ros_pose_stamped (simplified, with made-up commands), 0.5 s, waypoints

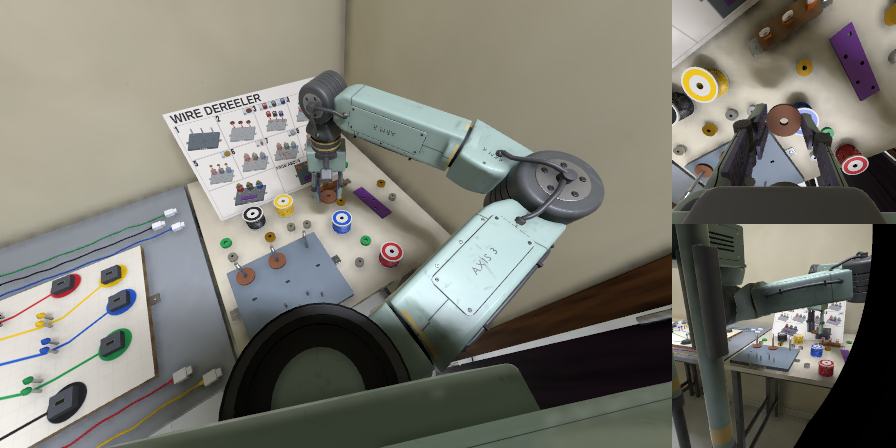R 654 -63 895, 1 -1 -100, -15 -99 0, 42. Base. Head -10 54. Camera 228 -12 1339, 58 -10 -81, -17 -99 0
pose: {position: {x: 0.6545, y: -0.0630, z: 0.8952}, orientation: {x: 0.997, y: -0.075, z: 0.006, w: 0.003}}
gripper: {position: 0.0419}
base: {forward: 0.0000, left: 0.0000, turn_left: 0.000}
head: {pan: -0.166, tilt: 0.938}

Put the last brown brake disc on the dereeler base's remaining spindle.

pose: {position: {x: 0.5595, y: 0.0132, z: 0.8944}, orientation: {x: 0.997, y: -0.075, z: 0.000, w: 0.000}}
gripper: {position: 0.0376}
base: {forward: -0.0002, left: -0.0001, turn_left: 0.000}
